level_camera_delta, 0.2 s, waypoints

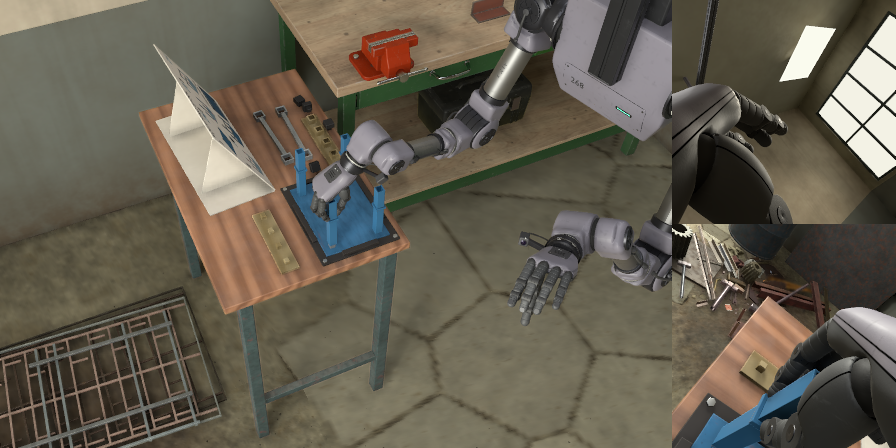R -2 1431 1244, -3 100 1, -90 -2 -44, 14, tips 15 30 124, 22 59 125, 5 58 124, -12 43 56, -28 40 51. L 321 1088 731, -42 43 -80, 32 90 31, 96, tips 15 12 123, 26 -105 124, 5 -106 125, -16 -106 122, -40 -102 103. Base. Camera 1569, 1 76 65, 100 -1 0

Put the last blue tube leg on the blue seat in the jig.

R509533503501500497487t504532486i499485494m500484492r500500500l500500500 L502501500500500500500 B500500500
